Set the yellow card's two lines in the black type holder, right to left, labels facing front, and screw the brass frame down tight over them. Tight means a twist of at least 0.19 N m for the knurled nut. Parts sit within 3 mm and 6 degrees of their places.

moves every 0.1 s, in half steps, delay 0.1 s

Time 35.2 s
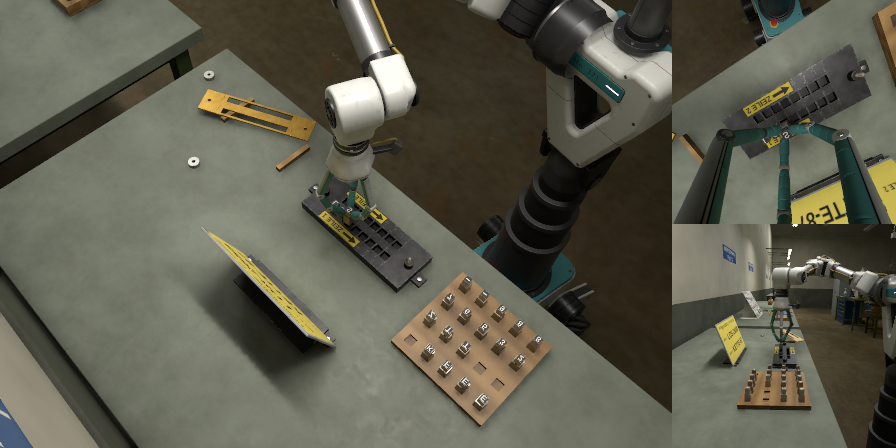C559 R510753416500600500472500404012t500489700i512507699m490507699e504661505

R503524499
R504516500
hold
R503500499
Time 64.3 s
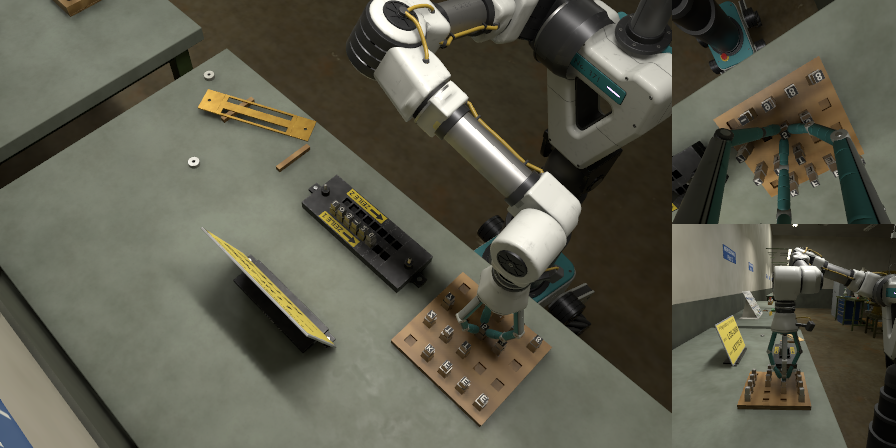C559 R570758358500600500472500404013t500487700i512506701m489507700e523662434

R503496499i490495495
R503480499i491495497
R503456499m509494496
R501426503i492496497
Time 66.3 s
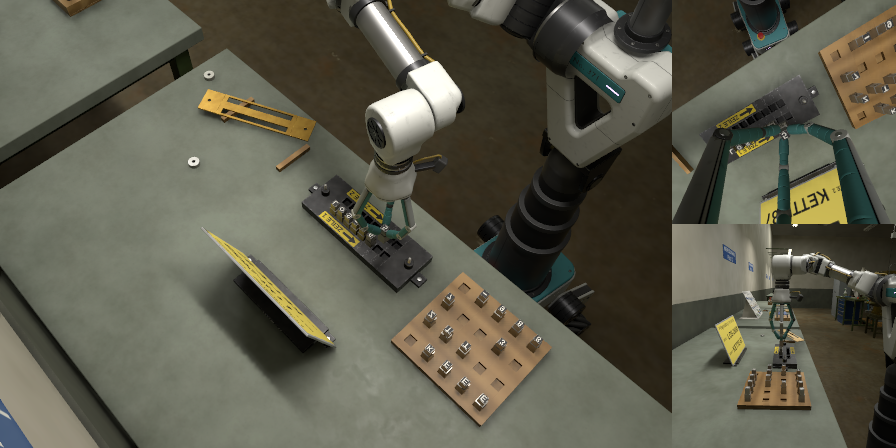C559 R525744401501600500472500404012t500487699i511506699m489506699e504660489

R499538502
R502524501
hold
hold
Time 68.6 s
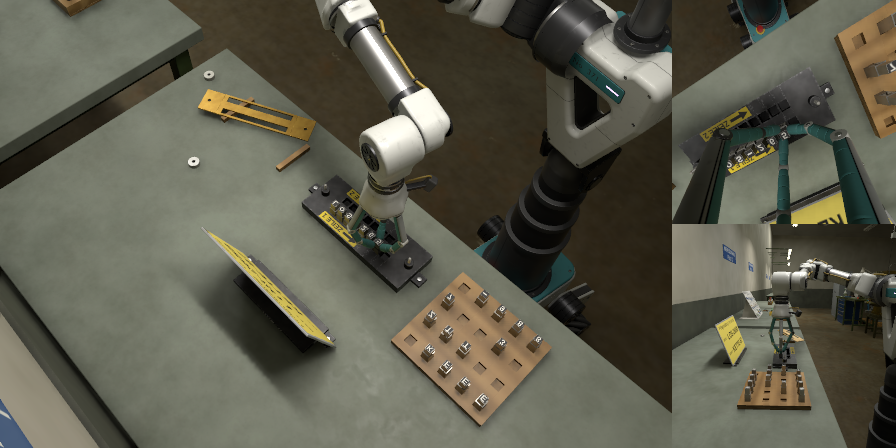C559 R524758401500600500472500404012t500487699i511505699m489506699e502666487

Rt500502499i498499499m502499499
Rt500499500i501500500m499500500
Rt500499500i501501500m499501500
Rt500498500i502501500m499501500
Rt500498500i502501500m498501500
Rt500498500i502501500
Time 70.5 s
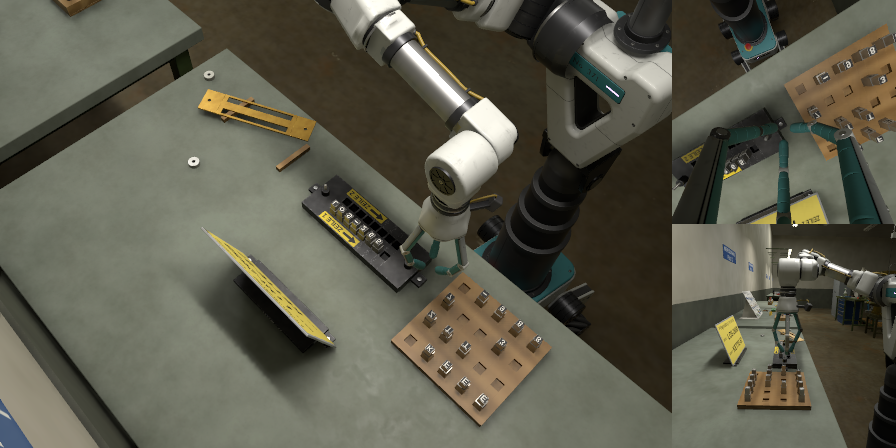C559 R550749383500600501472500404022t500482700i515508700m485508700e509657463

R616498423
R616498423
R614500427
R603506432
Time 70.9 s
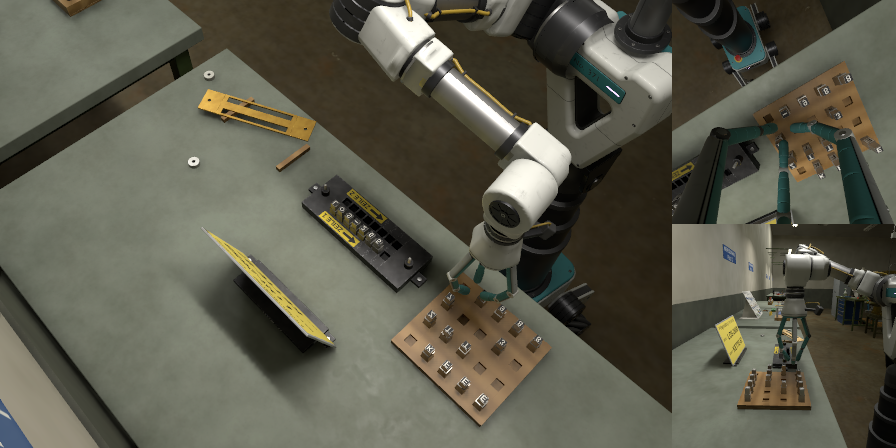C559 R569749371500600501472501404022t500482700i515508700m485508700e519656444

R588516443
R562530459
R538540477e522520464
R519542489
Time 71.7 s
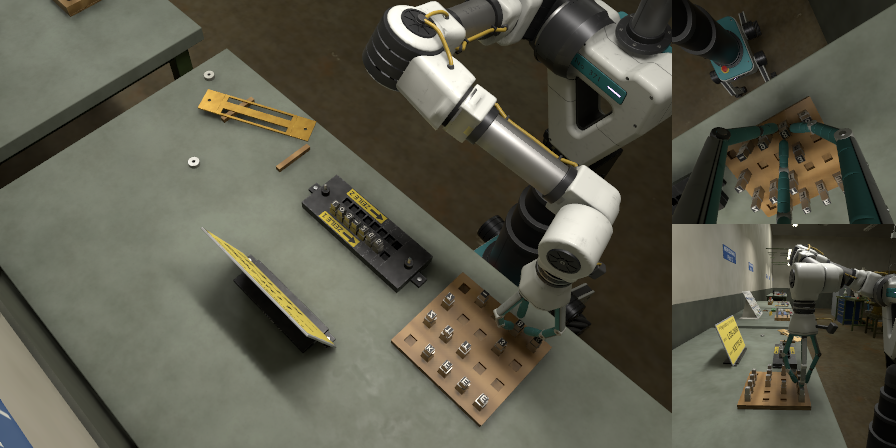C559 R586758360500600500472501404022t500482700i515508700m485508700e529661428

hold
hold
Rt500506500i495497500m505498500
hold
Rt500506500i495497500m505498500
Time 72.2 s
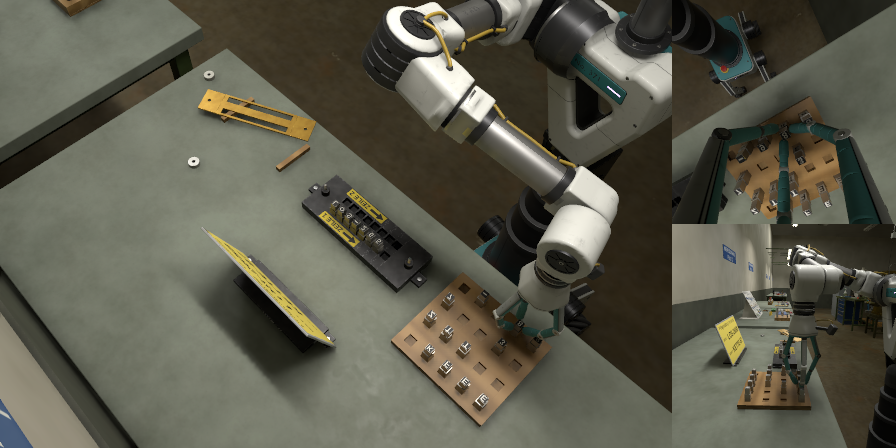C559 R586758360500600500472500404014t500487700i512507700m488507700e529661428

Rt500502499i498499499m502499499
Rt500506497i493496497m507495497
Rt500508497i490495496m510494496
R503488499
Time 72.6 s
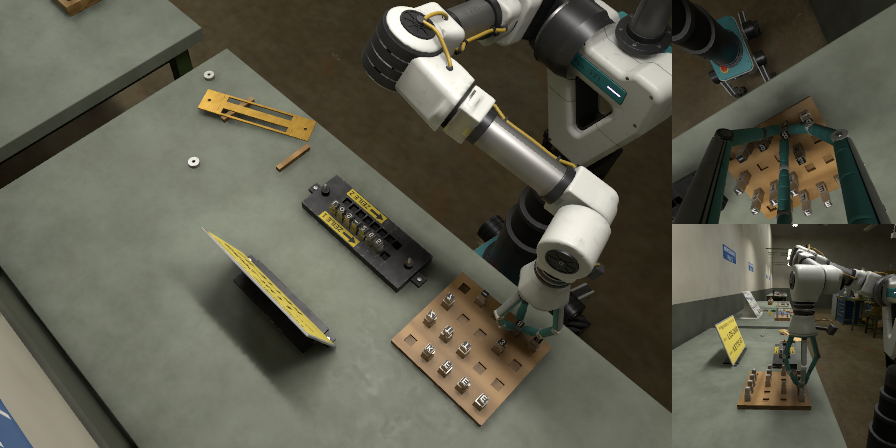C559 R586758360500600500472500404012t500488699i511506699m489507700e529661428

R503468499
R500438500t500506498
R496408504m509493496
R474404521e485454544
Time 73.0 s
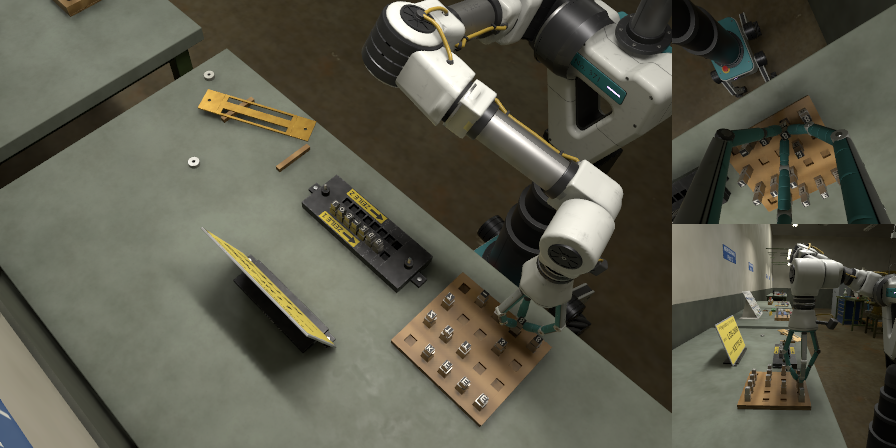C559 R586753360500600500472500404012t500489699i511506699m489507700e529660429

R441424542e461464570
R409454562e441478592
R390478573e428498605
R383492578e429504612
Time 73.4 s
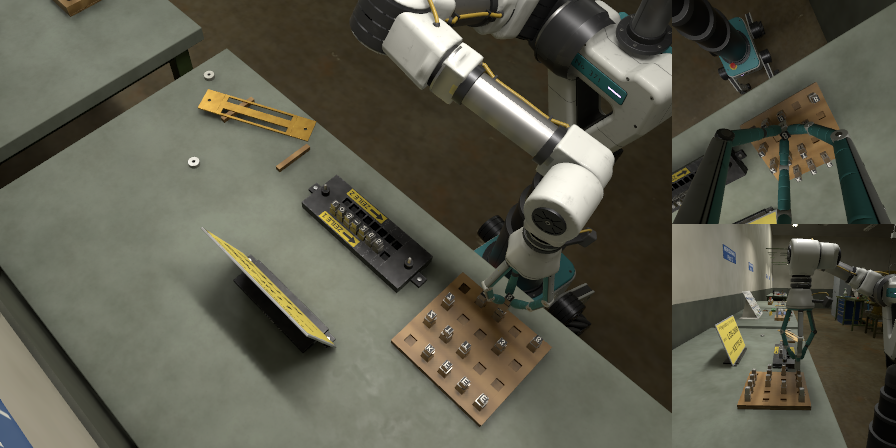C559 R573741368500600500472500404012t500489699i511506699m489507699e521653443

R383498578
R385498579
R384498577
R386498577e455520614
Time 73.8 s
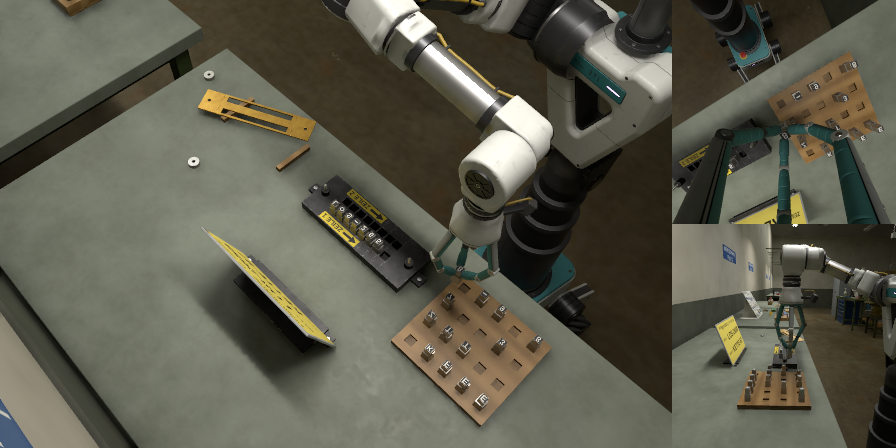C559 R553740381501600500472500404012t500489699i511506699m489507699e511655462

R386498577e464516614
R392502574
R403508566
R424522550
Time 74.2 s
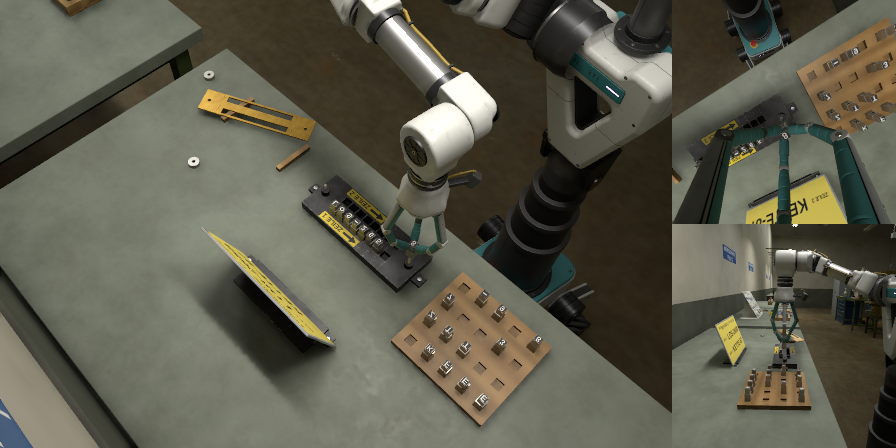C559 R536741392501600500472500404012t500489699i511506699m489507699e506657476

R451536532
R476544517i490497496
R493544505
R500532500
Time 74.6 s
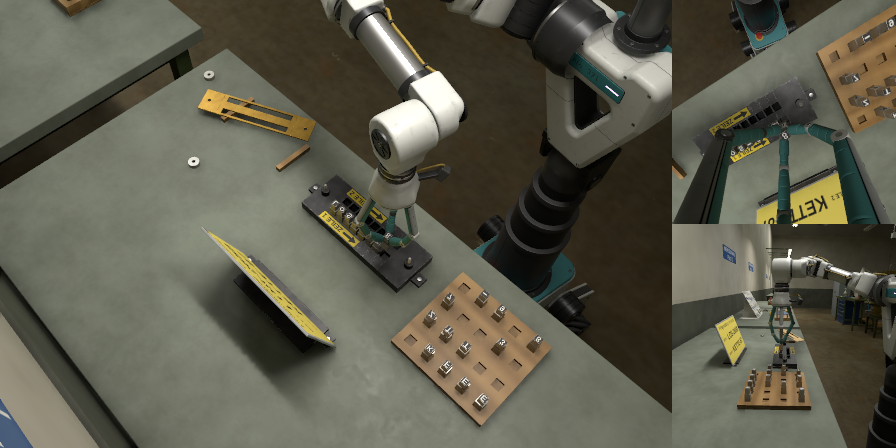C559 R528747398501600500473500404012t500489699i510506699m489507700e503662485

R503520499i492496497m510494496
hold
hold
hold
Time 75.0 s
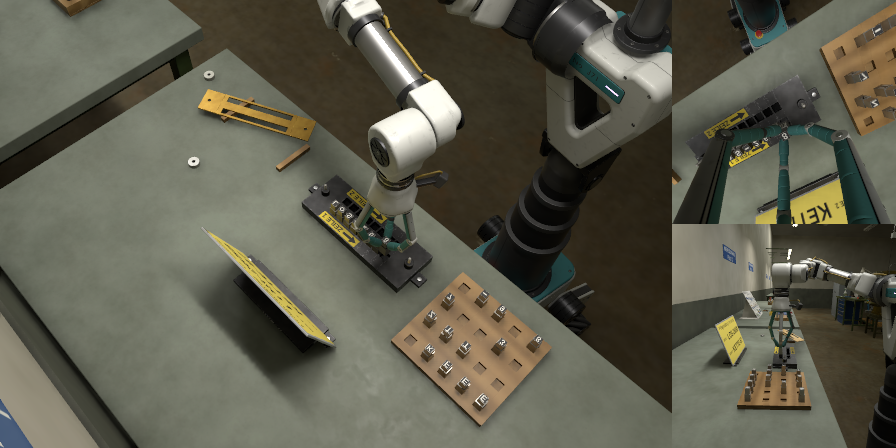C559 R527750398500600500472500404012t500489699i510507699m488507700e503665484

R504506500
R504516500e498504504
R504526500
R504528500
R504528500
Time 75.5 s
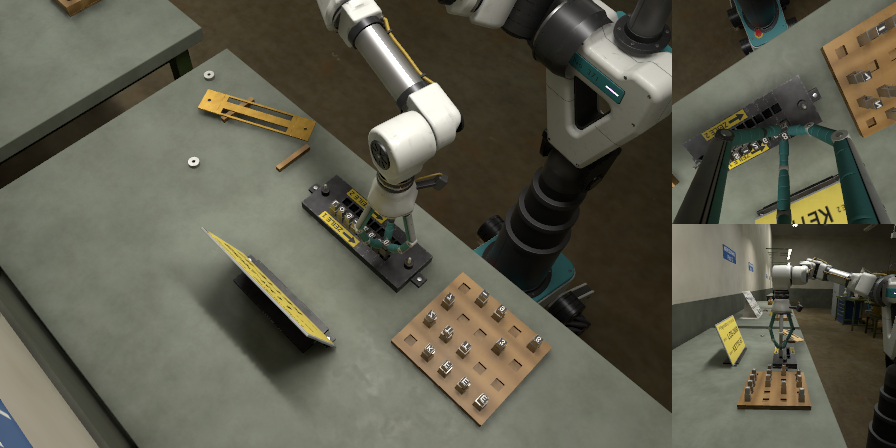C559 R528753398500600500472500404012t500489699i510507699m488507700e502665484

R504524500
R503516499
hold
Ri493495497m511495496
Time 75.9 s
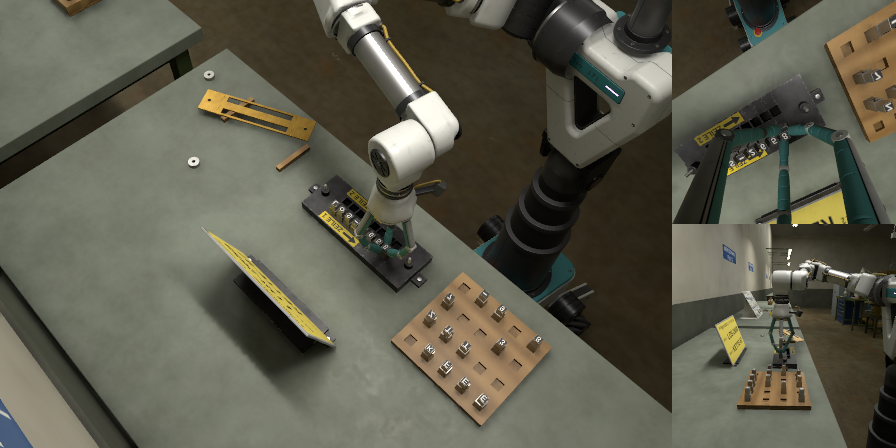C559 R528757398500600500472500404012t500489699i510507699m488507700e502667484

hold
hold
Rt500503499i496498499m505497498
Rt500499500i499500500m499500500
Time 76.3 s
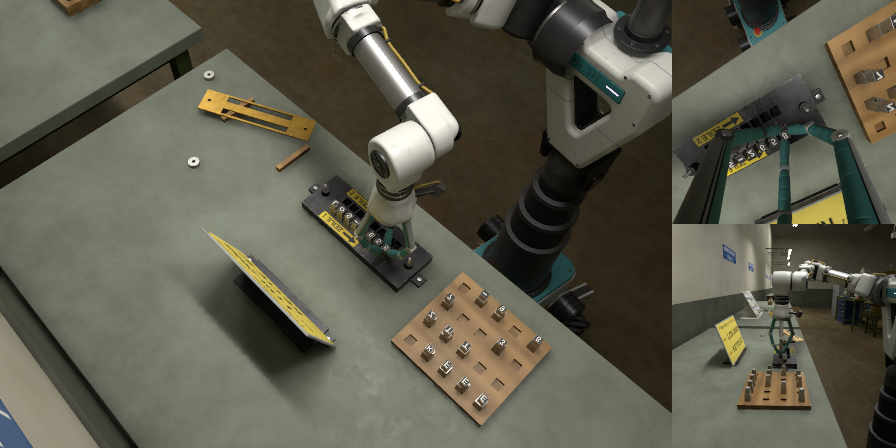C559 R528758398500600500472500404012t500489699i511506699m489507699e502668483

Ri500501500
Rt500499500i501501500m498500500
Rt500498500i502501500m498501500
Rt500497500i502501500m498501500
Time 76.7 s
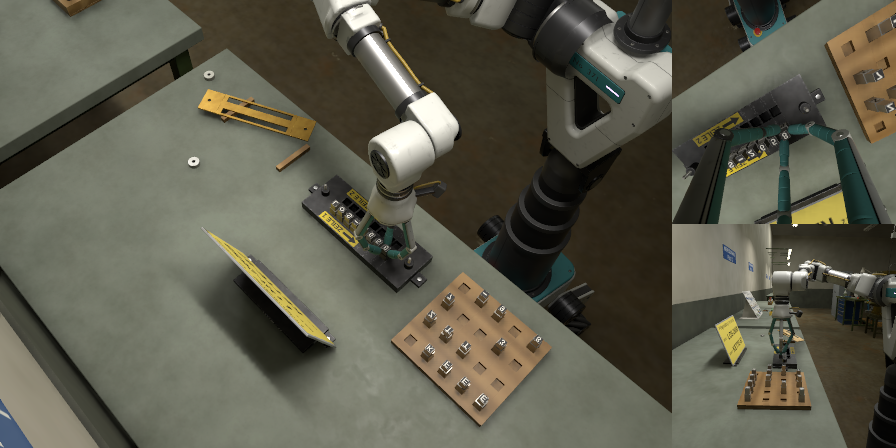C559 R528758398500600500472500404016t500487699i512507699m487508700e502668484

Rt500497500
Rt500498500i501501500
Ri501500500
Rt500499500i501500500
R503488499
R503468499
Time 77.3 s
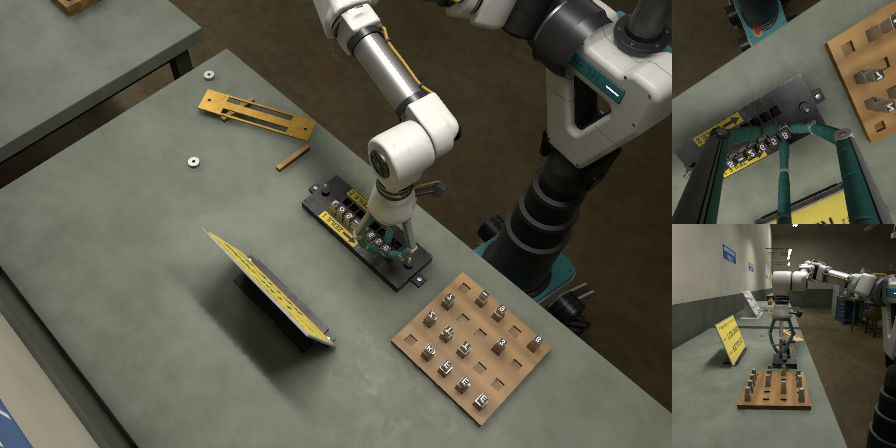C559 R528757398500600500472500404021t500483699i514508700m485509700e502667484

R509452482
R520446450
R534458414e518478419
R542474387e525482390
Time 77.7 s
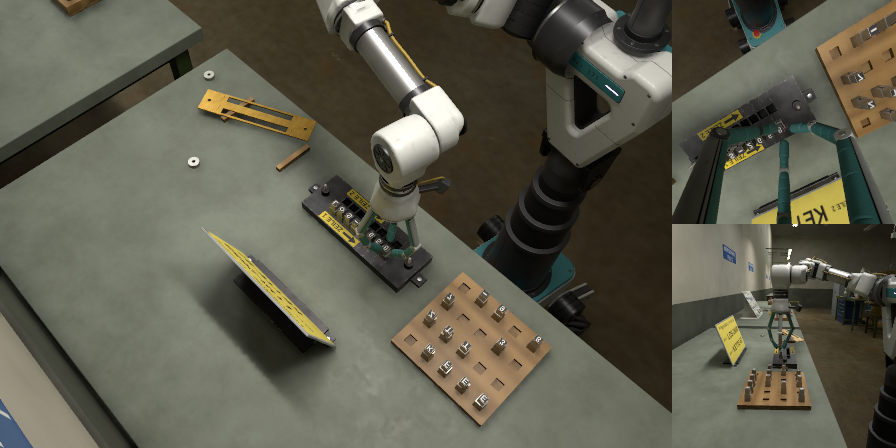C559 R530750392500600500472500404021t500483699i515508700m485509700e504664478

R547488374
R547496369
R548498367
R547498369e548514381
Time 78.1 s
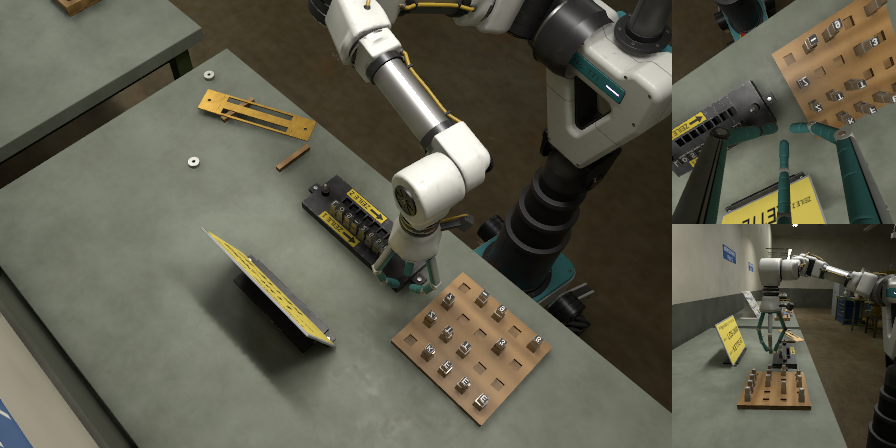C559 R537749371500600501472501404021t500483699i515508700m485509700e510663456

R545502377e552512390
R542510392
R533524416
R521536444
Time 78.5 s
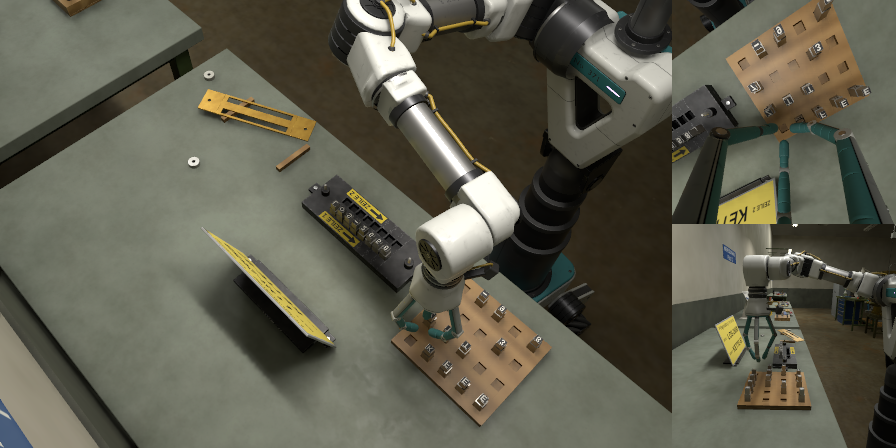C559 R543750353500600501472501404021t500483699i515508700m485509700e517665442

R512542470
R505542489
R504530497
hold
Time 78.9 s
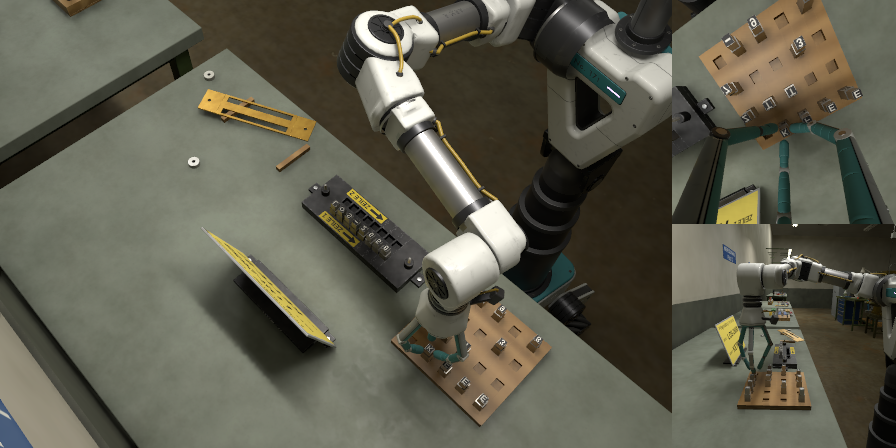C559 R545757348500600501472501404021t500483699i515508700m485509700e520670435

R504506500
hold
hold
hold
Rt500503500i497499500m503498500
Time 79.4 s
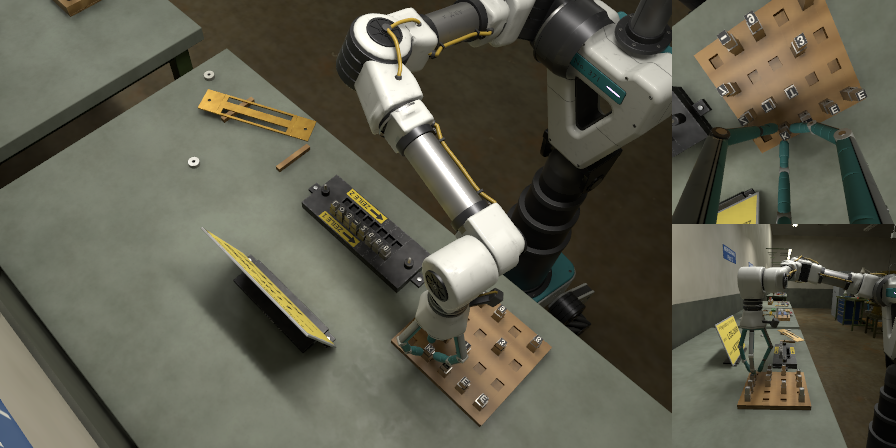C559 R545758348500600500472500404021t500483699i515508700m485509700e519671435

Rt500505500i496497500m505497500
Rt500505500i496497500
Rt500505500i496497500m505497500
Rt500502499i497498499m504498498
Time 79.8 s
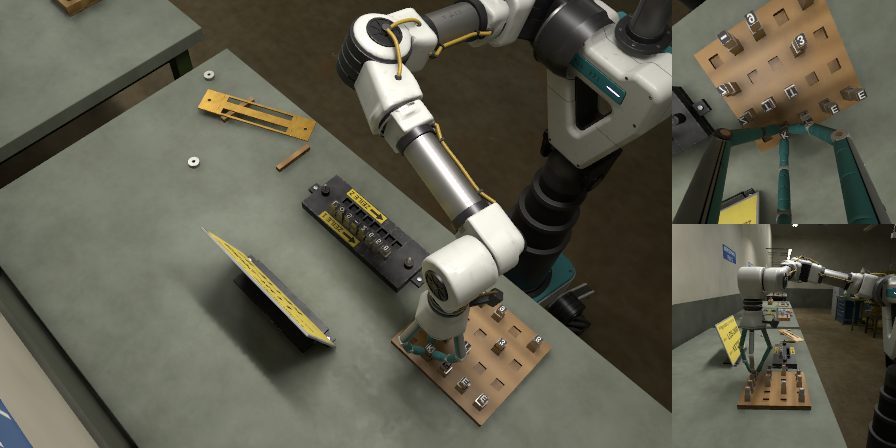C559 R545758348500600500472500404014t500487700i512506700m488507700e519671435

Rt500506497i492495496m509494496
R502496501t500507497i491495496m510494496
R502478501t500505499i494497498m506496498
R502456501t500504499i495498498
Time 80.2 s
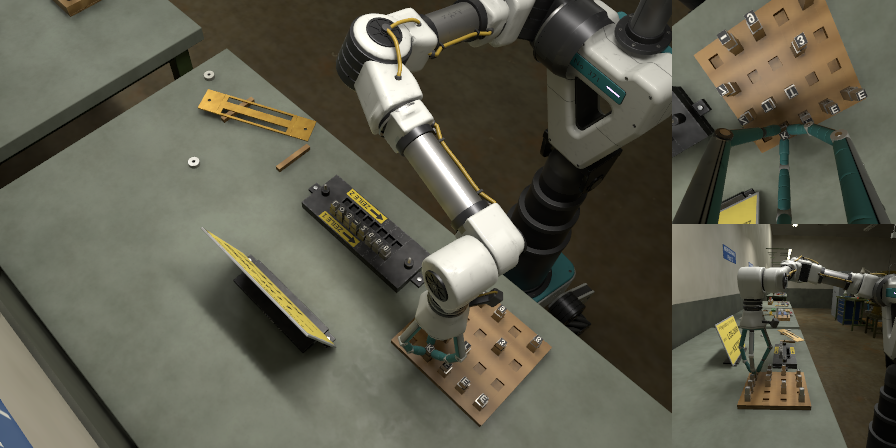C559 R545758348500600500472500404012t500488699i510506699m489507700e519670435

R501424503e506460510
R496406512m506495497
R482410545
R469434581t500505498i493496498m508494497
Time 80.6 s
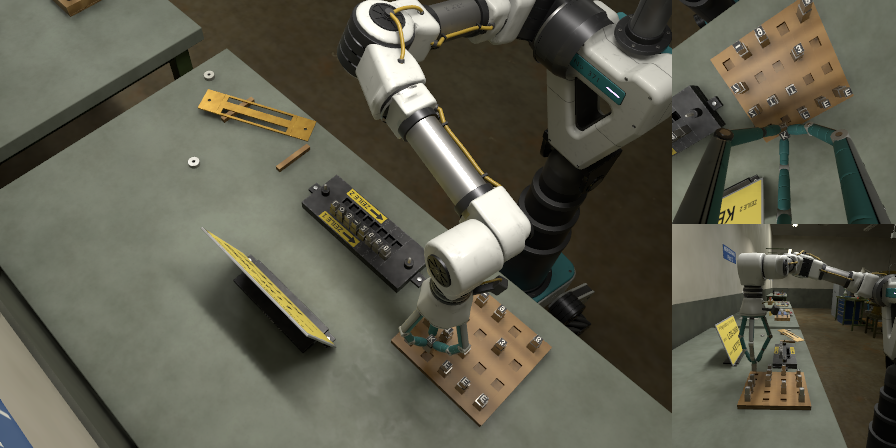C559 R544747349500600500472500404012t500487699i510506699m489507700e520665437

R455464609t500506498e448476606
R449484622t500507498i492496497m509494497e445484620
R447494625e449494622
R449498626m509494496e454500625
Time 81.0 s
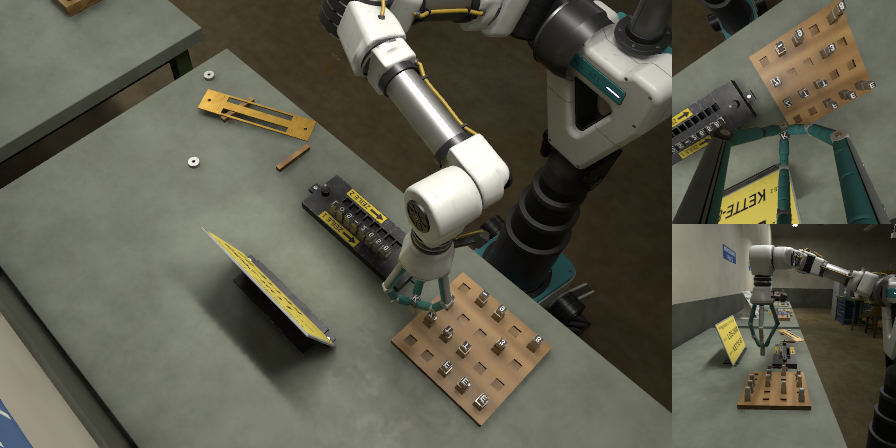C559 R536740369500600499472499404011t500488699i510506699m489506700e511660457

R450498625t500506498e461504624
R450498625e467506629
R450498625e476506631
R450498625
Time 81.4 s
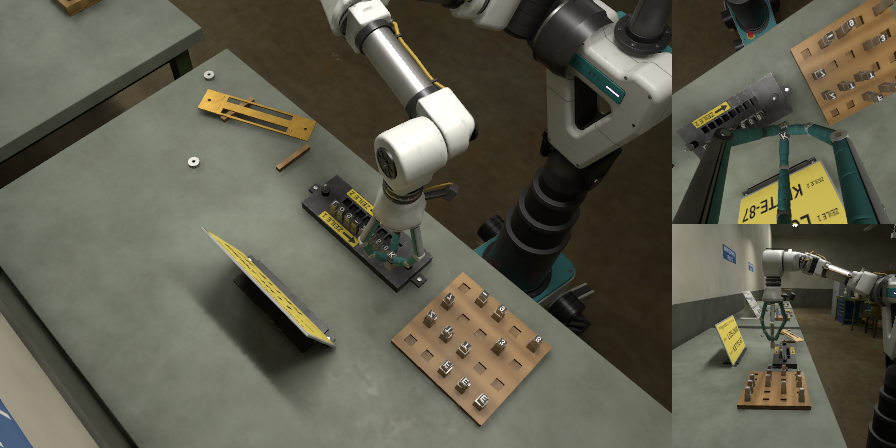C559 R528741387500600499472499404011t500488699i510506699m489506699e506660473

R450498625
R450498625
R448498624
R450498620e510522632
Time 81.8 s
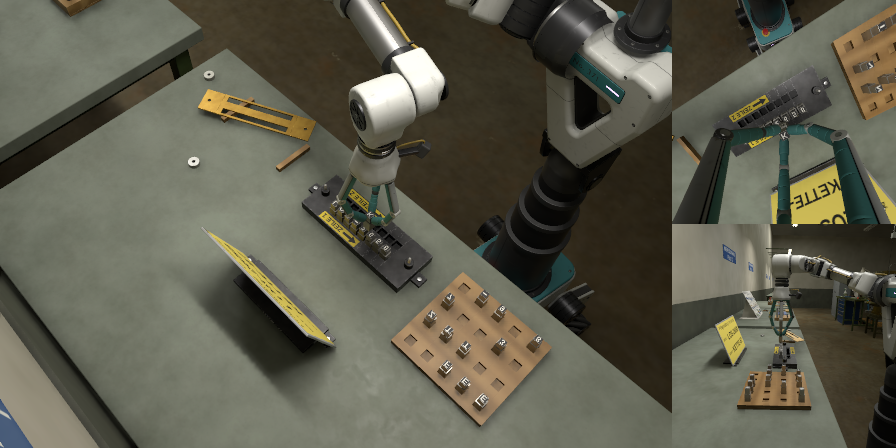C559 R519741408500600499472500404011t500488699i510506699m489506699e503662495

R455506609
R463516593
R475530564
R487542536
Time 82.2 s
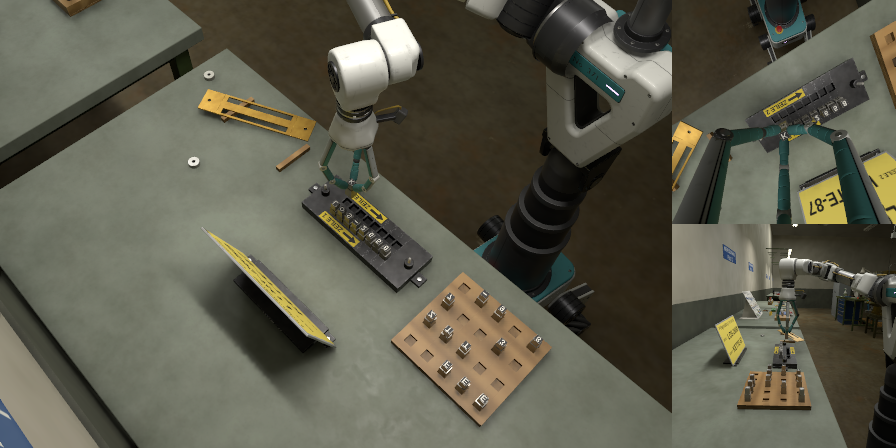C559 R510743427500600500472500404011t500488699i510506699m489506699e505668518

R497544514
R501538503i493495497
R503524499
hold
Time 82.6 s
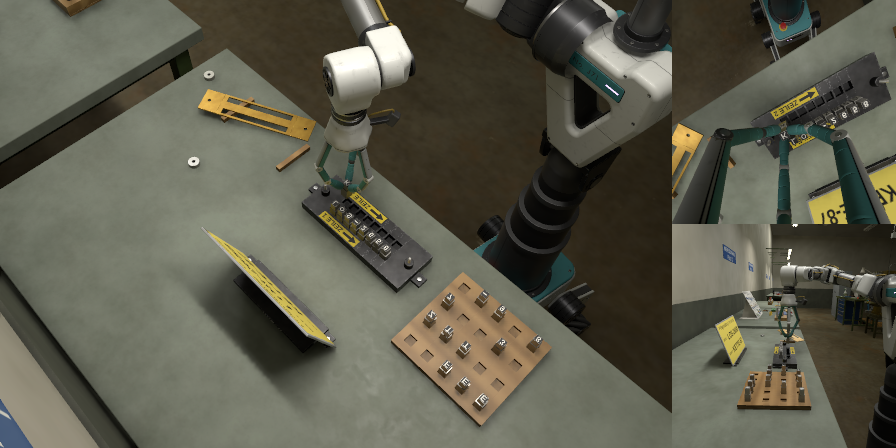C559 R509750429500600500472500404011t500488699i510505699m489506699e505671520

hold
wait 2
R505508498
R506516496
R506526496
